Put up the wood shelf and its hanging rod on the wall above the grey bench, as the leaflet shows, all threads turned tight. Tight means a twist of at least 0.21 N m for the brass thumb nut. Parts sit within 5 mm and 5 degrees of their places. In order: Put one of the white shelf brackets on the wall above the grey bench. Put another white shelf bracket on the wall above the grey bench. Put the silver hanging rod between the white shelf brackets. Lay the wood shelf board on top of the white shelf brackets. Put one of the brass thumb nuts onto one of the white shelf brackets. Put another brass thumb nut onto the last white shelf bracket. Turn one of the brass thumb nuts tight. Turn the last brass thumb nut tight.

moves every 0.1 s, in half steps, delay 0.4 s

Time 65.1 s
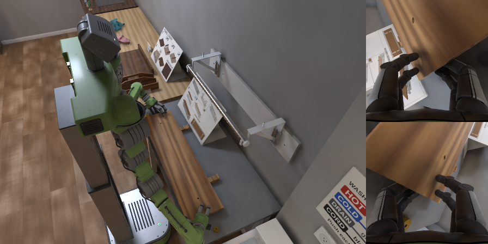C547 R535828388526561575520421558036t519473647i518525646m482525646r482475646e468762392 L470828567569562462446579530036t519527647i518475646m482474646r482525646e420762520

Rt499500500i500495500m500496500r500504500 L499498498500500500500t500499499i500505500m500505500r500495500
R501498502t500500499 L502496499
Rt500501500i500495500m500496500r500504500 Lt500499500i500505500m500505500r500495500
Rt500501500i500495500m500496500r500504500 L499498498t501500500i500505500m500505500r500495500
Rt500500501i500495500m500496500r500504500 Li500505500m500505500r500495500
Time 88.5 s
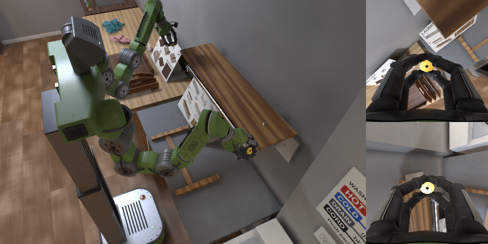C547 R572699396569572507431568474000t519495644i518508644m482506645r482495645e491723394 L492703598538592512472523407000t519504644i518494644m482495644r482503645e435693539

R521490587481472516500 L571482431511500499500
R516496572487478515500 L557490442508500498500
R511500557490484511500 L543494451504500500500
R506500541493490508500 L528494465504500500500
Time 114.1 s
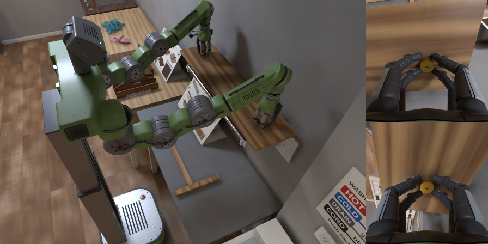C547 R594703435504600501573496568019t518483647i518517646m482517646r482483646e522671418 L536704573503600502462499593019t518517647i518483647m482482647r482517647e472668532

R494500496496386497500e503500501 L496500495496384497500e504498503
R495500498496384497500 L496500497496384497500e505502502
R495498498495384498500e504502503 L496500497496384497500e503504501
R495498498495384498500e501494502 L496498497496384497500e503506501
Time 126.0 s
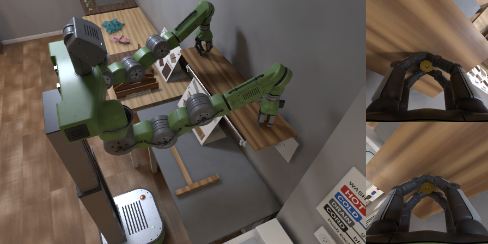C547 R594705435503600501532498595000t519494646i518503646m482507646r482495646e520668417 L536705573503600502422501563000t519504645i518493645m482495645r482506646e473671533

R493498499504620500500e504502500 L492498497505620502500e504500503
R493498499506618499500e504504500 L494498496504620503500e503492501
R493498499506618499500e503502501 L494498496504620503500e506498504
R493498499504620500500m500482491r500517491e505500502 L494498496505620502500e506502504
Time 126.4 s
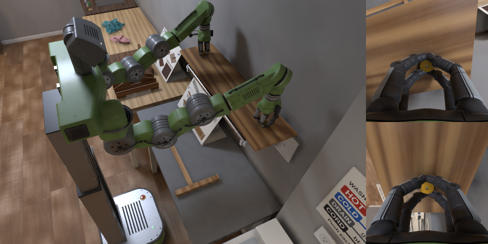C547 R594705435503600501594497535000t519494646i518503646m482506646r482496646e521668417 L536705573503600502500498600000t519504645i518493645m482495645r482506646e473671533

R493498499505620502500e507500501 L494498496504620500500e504502503
R495498498506620499500e504498500 L494498496503620501500
R493498499506620499500e500492500 L494498496505620502500e509508505
R493498499504612500500e504494500 L494498496505610502500
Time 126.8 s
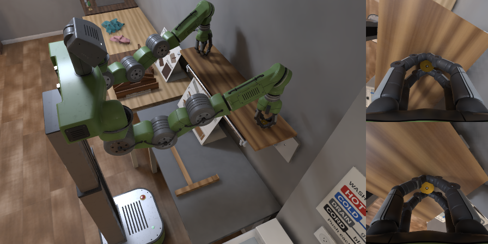C547 R594705435504600501586497449000t519494646i518503646m482506646r482497646e520668417 L536705573503600502578497562000t519504645i518494645m482495645r482506646e473670533

R495498498504572500500 L494498496503570501500
L494498496502526499500
hold
R493498499499500498500 L494498496500500500500t499493496i500515493m500515493r500484493
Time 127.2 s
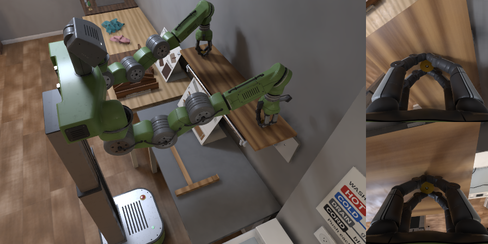C547 R594705435503600501516500401000t519494646i518503646m482506646r482497646e520666417 L536705573503600502598497479000t519504645i518493645m482496645r482506645e473671533

Lt499491496i500517492m500516492r500483492
hold
Rt499510495i500486493m500487494r500512494 Li500517492
R493496499500498496500t500503498i500495498m500495498r500504498 L492496497503498496500t499499498i500509495m500507495r500492495
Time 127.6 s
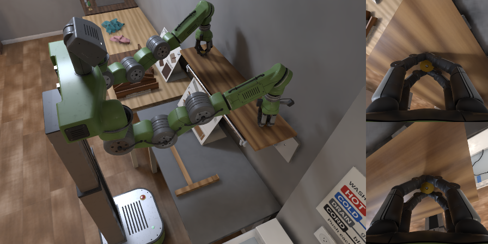C547 R594705435503600501494502400000t519494646i518503646m482506646r482497646e520666417 L536705573503600502591498459000t519504645i518493645m482496645r482505645e473673533

R493494499502494495500t500499500i500501500m500501500r500499500 L492494497503494496500t499513501i500492500m500490500r500509500
R495496498502488495500t500499500m500501500r500499500 L492494497503488496500t499522501i500481501m500479501r500520501
R495496498498478496500t500498500i500501499m500502500r500499500 L494494496501478497500t499521502i500479502m500477502r500522502
R495496498496456497500t500497500i500501499m500502500r500499500e511516504 L494498496499456498500m500482502
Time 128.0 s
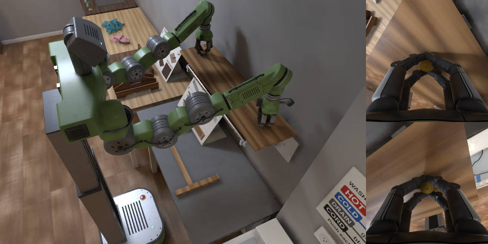C547 R594705435503600501494501400000t519494646i518503646m482506646r482496646e520666417 L536705573503600502591498460000t519504645i518493645m482496645r482505645e473672533

R495498498496430497500t499494500i500506499m500506500r500494500 L495500498496430497500t500504500i500494500m500493500r500506500
R495498498495410498500t499488500i500513498m500514500r500487499 L495500498495410498500i500499500m500499500r500501500
R495498498493396499500t499485500i500519498m500522500r500479499 L494500496495396498500t500499500
R495500498493390499500t500487500i500517499m500520500r500483500 L494500496496390495500
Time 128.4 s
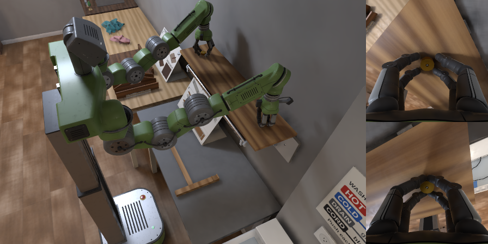C547 R594704435506600502504501400000t519492646i518507647m482508646r482493646e519668417 L536704573505600503595496468030t518524646i518478646m482479646r482521646e472673533

R495502498495390498500t500493500i500509500m500508500r500491500e507506501 L496498497496390495500e504500503
R495500498495390498500i500502501m500500501r500498501 L495498498494390496500e509510505
R494498496493390499500i500499501e505500502 L494500496494390496500e508506503
R494500496493390499500e503496501 L494500496494390496500e505502502
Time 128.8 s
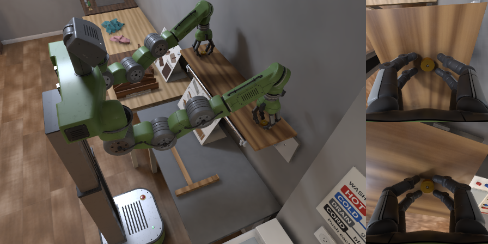C547 R594704435506600501570497429030t518477646i518523646m482524646r482477646e521671417 L536704573504600503591495541039t518527647i518473647m482472646r482527647e471669532

R495498498495388498500r500501500e503496501 L496500497494390496500e505502502
R496500497495388498500m500499500e504500500 L497500499496390495500e505502502
R497498495492390497500e505502502 L499498498496390495500e505504502
R500498496491390495500e505504502 L498498501496390495500e505506502
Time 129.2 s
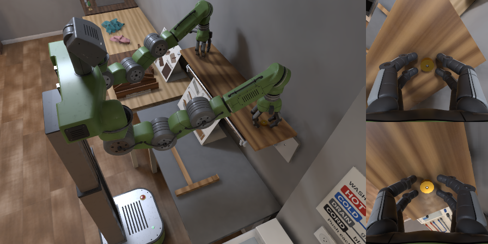C547 R594704435506600501600494503039t519473646i518528646m482528647r482472647e521672417 L536704573505600503532496595038t518527647i518473647m482473646r482527647e471669532

R499498498491390495500e506504504 L497498504497388495500e506504504
R500500500493390494500e504506503 L495500504497388495500
R500498504493388494500e503508501 L493500503496390495500e504498505
R498498505493388494500e504506503 L488498503494390496500e506500508
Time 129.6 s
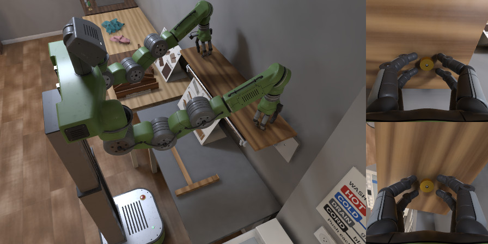C547 R595704435506600501565495576039t519473646i518527647m482527647r482473647e521672417 L536704573506600504452500588038t518527647i518473647m482473646r482527647e471669532

R496498506495390494500e503504501 L486498504493388494500e504498509
R494500507496390495500e503498501 L485500501493390494500e500498509
R493498508495390498500e506496504 L484500499491390495500e499504507
R489498510493390499500e507494506 L483500497491390495500e497506504
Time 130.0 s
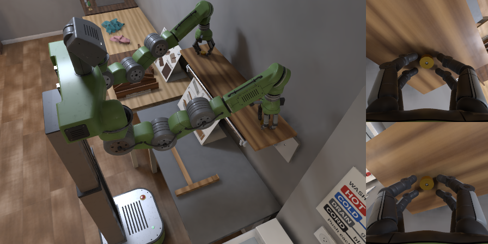C547 R596704435509600502487499599039t519473646i518527647m482527647r482473647e521673417 L536704575505600506403503524038t518527647i518473647m482473646r482527647e471669532

R486500509490388498500 L483500493493388494500
R483502506488390499500e501496511 L483500488494390496500
R480500505486390498500e494494512 L484500485495390498500
R479500501489390496500e493504508 L488500484495390498500
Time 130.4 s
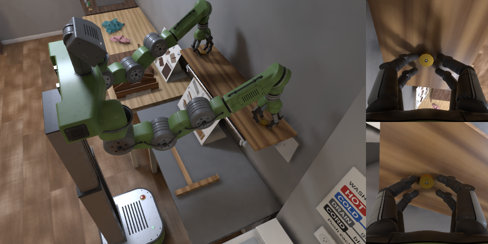C547 R596704438508600506419503558039t519473646i518527647m482527647r482473647e521672417 L534704576505600503417506444038t518527647i518473647m482473646r482527647e470669533

R478502495492390497500e495514503 L493500481496390495500
R481500489493390499500e495512498 L500500480496390495500
R484500485493392499500e496508495 L502500481495392498500e512510497
R487500486495408498500e496502495 L504500485495406498500e513504498
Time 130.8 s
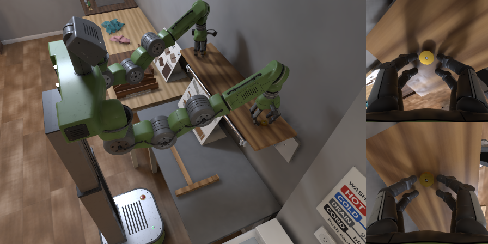C547 R593704439506600502402506479039t519473646i518527647m482527647r482473647e521671419 L531704574505600503485503401038t518527647i518473647m482473646r482526646e467667531

R490502489496430500500e498502496 L505500491496434497500e509502500
R494500492497460499500e504500498 L500500496499466498500
R496500495500486500500
Rm500502500 L496500497
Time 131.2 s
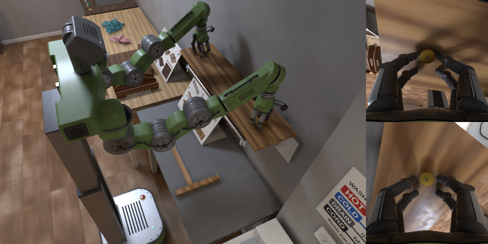C547 R590704438506600502447504415039t519473646i518527647m482526646r482473647e518673419 L532704570505600503561500420038t518527647i518473647m482473646r482526646e467669530

hold
hold
Rm500502501 Lm500501501
hold
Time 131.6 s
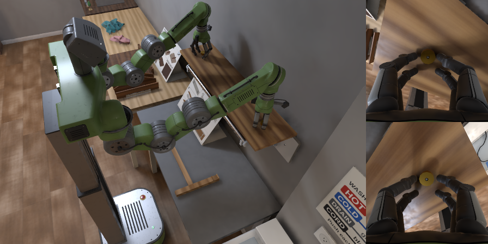C547 R590704436505600502470503405039t519473646i518527647m482526646r482473647e517673418 L533704570505600503577498436038t518527647i518473647m482473646r482527647e468669529

R497500499m500502501
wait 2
R497500499500504500500t500502500i500497500m500498500r500503500 L499500498500504500500t500497500i500503500m500504500r500497500
R498498501500510500500t500508500i500492500m500492500r500509500 L499500498500510500500t500492500i500508500m500509500r500492500
R499498503502522499500t500511500i500488500m500488500r500512500 L496500500502522499500t500488500i500512500m500513500r500488500
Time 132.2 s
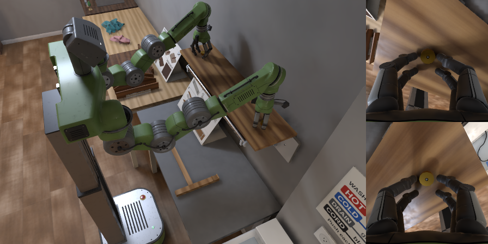C547 R590704436505600502470503405039t519473646i518527647m482527647r482473647e518673418 L533704570505600503577498436038t518527647i518473647m482473647r482527647e468669529

R499498503504538498500t500511500i500488500m500488500r500512500 L492500502502538499500t500488500i500512500m500513500r500488500
R499498507504562500500t500503500i500498499m500498499r500502499 L489500505503562501500t500495498i500508497m500507497r500493497
R502500508504582500500t500511495i500482492m500486493r500514493e511490508 L489500510504582503500t500484491i500526487m500521488r500480489
R506500508505592502500t500523488i500466481m500472483r500528483e512496507 L491502513504592505500t500473484i500540475m500532478r500468479
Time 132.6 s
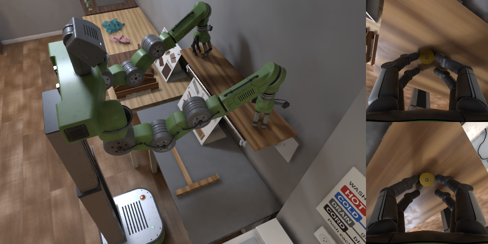C547 R590704437505600501465503406029t519478646i518522647m482523647r482478647e518672418 L533704570505600503573499432027t518521647i518478647m482479647r482522647e468669529

R508498507505592502500t500531482i500457473m500464476r500536476 L493498512505594502500t500470483i500543473m500530479r500470480
R509496505507592501500t500530483m500473482r500527482 L495498513505594502500t500468483i500544473m500528482r500472482
R508496503509594500500t500531484i500455473m500472483r500528482 L497496512505594502500
R508496498512594501500 L502496513505594502500
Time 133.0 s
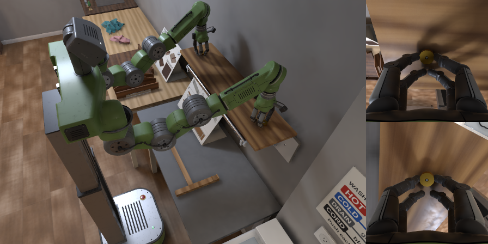C547 R592704438506600501424505435023t518481647i518520646m482509643r482492643e518670419 L532704572505600503531501405022t518518646i518480646m482495641r482506641e468672530

R509494496513592500500m500472482e515528495 L503496512505594502500
R508494494513592498500e514546498 L504496509506594504500
R508496494510594498500e504528498 L508496507506594504500e514490507
R506496493510594498500e499512498 L509496505508594503500e511490499
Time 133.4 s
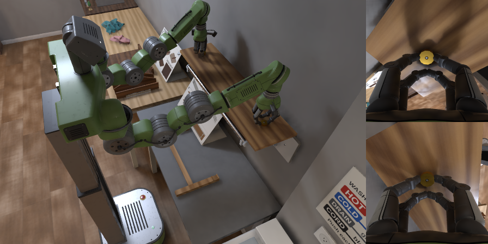C547 R595704439505600503400505500021t518482646i518519646m482505641r482495641e519666419 L532704575505600503462505408021t518517646i518481646m482496641r482506641e470674533

R504496489508592498500e499512498 L510496502512594503500e510494493
R504496489506592499500e498506501 L511496499512594503500e508498489
R501496488506594499500e499498503 L512496497512594501500e508506494
R498498487506594499500 L510496493512594501500
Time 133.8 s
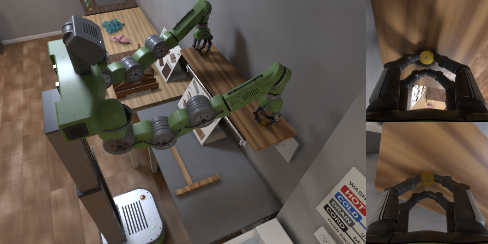C547 R597703438510599507423503564021t519482646i518519646m482505641r482495641e521670417 L534704577504600503411505454021t519517646i518481646m482496641r482506641e472672535

R498498487505594502500e504492505 L509496491511594499500e502512495
R497498488506594504500e511492504 L508496489509594500500e498504496
R494498487507594506500e510494502 L507496488507596501500e500506500
R491498486510594506500e508490498 L507498486505596502500e501504502
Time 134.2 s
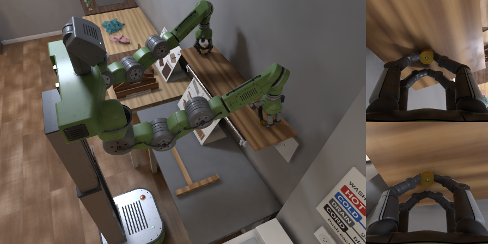C547 R598703436514599503482499598021t519482646i518519646m482505641r482495641e520672417 L537704577506599509403504523021t519517646i518481646m482496641r482506641e473672534

R490498489510594506500 L504498485504594503500
R488500488512594506500e506492493 L501498484504594505500e504492503
R487500491512594503500e505508491 L499498483505594506500e504486500
R485498492512594503500e501506493 L496498482505594506500e506484499
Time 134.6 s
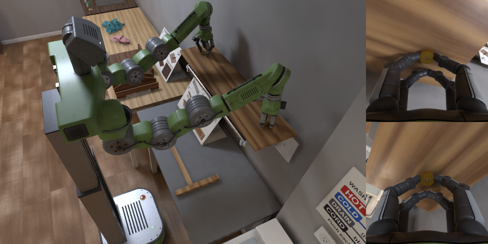C547 R598704433511599498550496587021t519482646i518519647m482505641r482495641e521670417 L539703576512599508441500581021t519518646i518481646m482496641r482506641e473674533

R486498493510594502500e497506495 L494498483506592508500e510486502
R485498496507584501500e497508499 L493498486506584508500e511490499
R486498498504572500500 L491498486508572507500
R490498498504554498500e498504501 L490498489507554506500e505494496
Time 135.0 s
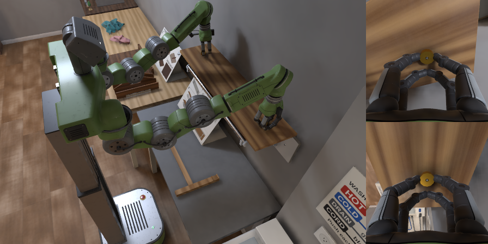C547 R596704431506600500594494534021t518482646i518519647m482505641r482495641e521669416 L540704573512599503507497600021t519518646i518481646m482496641r482506641e473673533

R492498497502538499500 L492498493504536503500e503494496
R494498496502522499500 L493498494503520501500
Re505508502
hold
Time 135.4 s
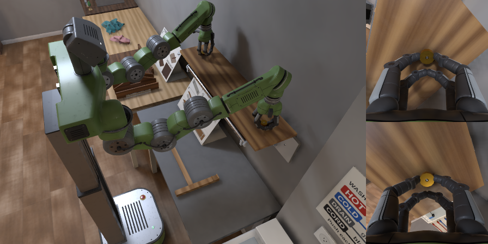C547 R593704431505600501597495477021t518482646i518519647m482505641r482495641e519669415 L540704570507600501560495580021t520518646i518481646m482496641r482506641e474672532

Li501544473m500527481
R496496497499504498500 L495496498502504499500i501544473
R494498496500512500500 L494498496503514501500i502544473
R494498496500522500500e504506503 L493498494504526503500i502544473
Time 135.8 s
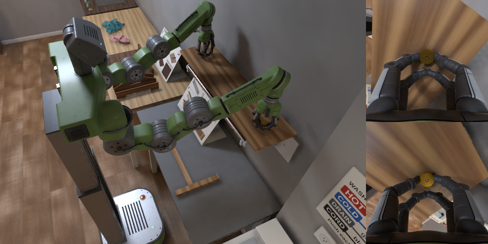C547 R593704431505600502594496465021t517482646i518519647m482505641r482495641e518670415 L539704570507600501569495572021t520518646i518481646m482496641r482506641e474671532

R493498499502534499500 L490498494505536502500t498469483i502544473
R491498500502540499500e499502503 L490498494505542502500i502544472e501504497
R493498499502536499500t502531483i499456471e502504504 L490498494505536502500i502544473
R493498499500526500500 L491498495503528501500i502544473
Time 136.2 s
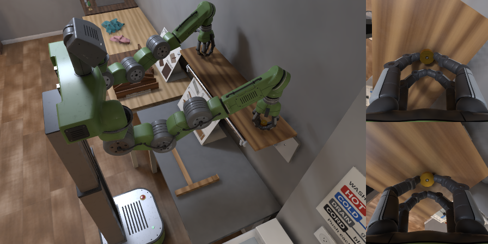C547 R593704431505600502592496460021t517482646i518519647m482505641r482495641e518670415 L539704570506600501573495568021t520518646i518481646m482496641r482506641e474671532

R494496496500516500500 Li503544473
Ri499455471 L495496498502508499500i503544473
Ri499455471 Li503544472
Ri499456471 Li503544472
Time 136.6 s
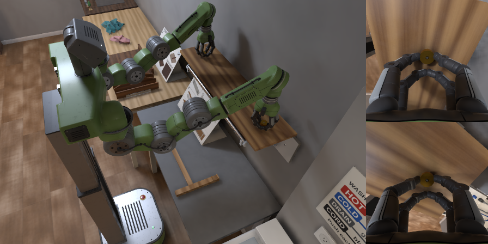C547 R592704432506600502579497439021t517482646i518519647m482505641r482495641e518671415 L538704569505600503587494549022t520518646i518481646m482496641r482506641e474672531

R496498495499504498500i499455471 L495498498500506500500i503544472
R494498496499514498500i498455471 L492498497502516499500i503544472
R493496499500524500500i498455471e504508505 L491498495503526501500i504544472
R490496498500534500500i498455471 L489496496503536501500t497469483i504544472
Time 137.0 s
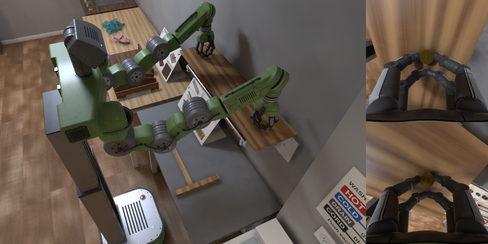C547 R592704432505600502577497436022t518481646i518519647m482505641r482495641e518670415 L538704569505600503589494545022t521518646i518480646m482496641r482506641e473672531

R488496497502540499500t499529485i498456471e502502504 L491496491502542499500i504544472
R487496495503536501500i498455471e502500504 L489496485502538499500t499472484i504544472
R488496493503524501500t500527486i498456471 L490494485502528499500t499472485i504544472
R487496491502512499500i499455471 Li504543473
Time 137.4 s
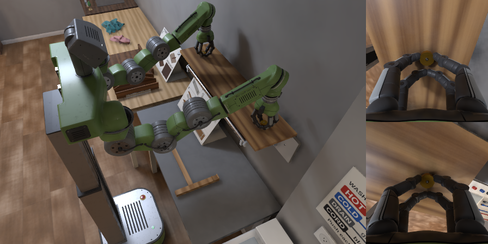C547 R592704433505600502569497428018t520484645i518518647m482505641r482495641e518671416 L537704570504600503594495535019t519516646i518481646m482496641r482506641e473672531

R486496489500506500500i498456471 L494494483499506498500i504544472
Ri498456471 Li504544472
Ri498456471 Li504544472
Rt500521490i499464480m500478486r500522486 Lt499479490i503535482m500521487r500478487
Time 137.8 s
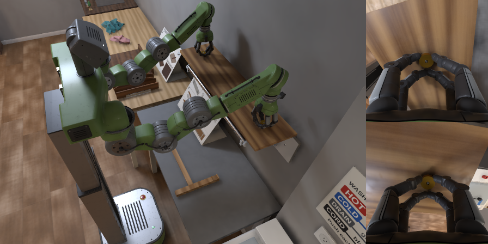C547 R592704434506600502552499415018t518485645i518519647m482505641r482495641e517671416 L537705571504600503599495513018t519515645i518481646m482496641r482506641e472673531

Rt500507497i499486495m500492496r500508496 L494494483t500493497i501513495m500508496r500492496
R489494490t500499500i500500501m500500501r500500501 Lt500501500i500500501m500500501r500500501
R489494490t500499500i500501500m500501500r500499500 L495492485i500499500m500499500r500501500e506494499
R489494490t500499500i500501500m500501500r500499500 L494492487t499501500i500499500m500499500r500501500e504492500
R492494493501500497500t500499499i500501499m500501499r500499499 L495492489503502496500t499501499i500499499m500499499r500501499
R496492495501500493500t500496500i500504499m500508501r500492501 L496492495504502494500t499503499i500496499m500492501r500508501
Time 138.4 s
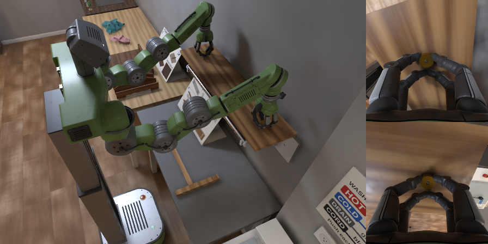C547 R592704434506600502551498414019t518484645i518519647m482505642r482495642e517671416 L537704570504600503599495512019t519516645i518481646m482496641r482506642e472673530

R498482501505498487500t500489500i500509499m500518503r500482503 L494484501507502488500t500511500i500490500m500481503r500517503
R495472504506498480500t500486500m500519503r500481503 L492474506511502481500t500512501m500480504r500518504
R487466502506500471500t500492501m500515503r500485503 L485470501516502477500t500507501i500495501m500485503r500514503
R477466498506500466500t500500501 L479468492518500472500i500499500m500491501r500508501
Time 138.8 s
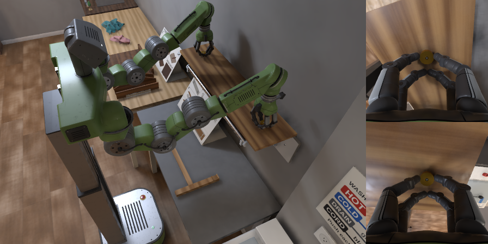C547 R591703433506600502550498414027t519479646i518522648m482508642r482493642e516670415 L537703569506600504599494511027t519520646i518478647m482493642r482508642e472672530

R468468493510500464500t500503500m500504501r500496501 L470468483519500466500
R463468491509500463500r500498500 L464468480521500466500
R458472487509500463500 L462470476519500466500m500499501r500501501
R456474487510500464500m500501500r500499500e447560487 L462474476519500469500e445546468
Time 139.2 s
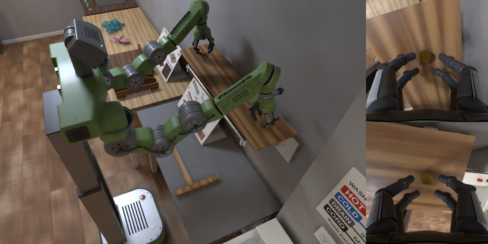C547 R591698434522598505550494414048t519466646i518530647m482526645r482474645e512677415 L536698570518598512598481508046t519531647i518469647m482474646r482526646e468679529

R457478489508500465500 L463478478517500470500
R457478489507500468500 L462478480516500473500
R461480492507500472500 L467482482513500476500
R468486493505500478500 L474486483511500481500
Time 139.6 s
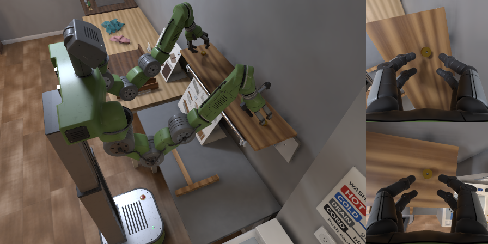C547 R584691432548587512547485413045t519469646i518531647m482530646r482470646e502692413 L530691567542587526589455503046t519531647i518469646m482469646r482530646e461695524

R478490495504500485500 L481490489509500487500
R488494497502500490500 L488494493505500491500
R494496496502500495500 L494496496
L496498497502500499500
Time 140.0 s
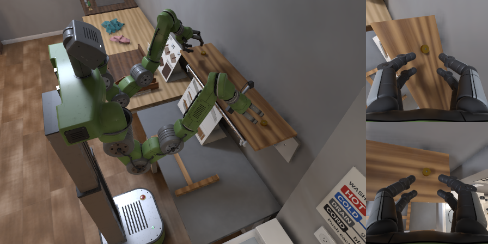C547 R576686430568572516543479412045t519469646i518531647m482530646r482470646e492705410 L523686563560572536578437497046t519531647i518470646m482469647r482531647e451706518

R497498499
hold
hold
Re525512506 Le509502509
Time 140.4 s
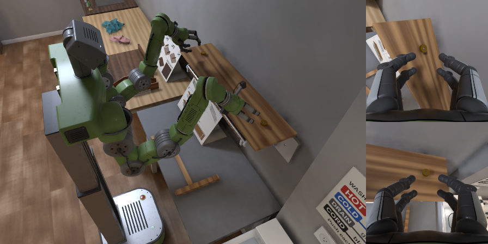C547 R573684430574565518541477412045t519469646i518531647m482530646r482470646e489710410 L520684561565566539573432494046t519531647i518470646m482469647r482531647e448711517

hold
hold
hold
hold
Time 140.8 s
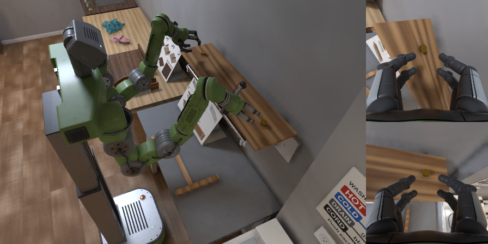C547 R573684430574565518541478412045t519469646i518531647m482530646r482470646e489710410 L520685561565565539573432493046t519531647i518469646m482469647r482531647e448711517

hold
hold
hold
hold
